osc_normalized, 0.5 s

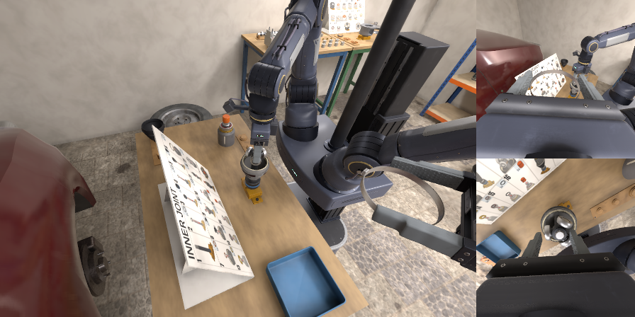R 371 101 206, 0 0 -100, -36 -93 0, 56. L 328 435 438, 59 -79 -18, -80 -60 0, 92. Base. Camera 574 539 656, -22 -67 -71, -96 28 4

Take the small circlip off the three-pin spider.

[0.035, 0.089, -0.009, 0.000, 0.000, 0.000, -0.02, -0.005, -0.005, 0.003, 0.000, 0.000, 0.000, -0.45, -0.001, -0.002, -0.001]
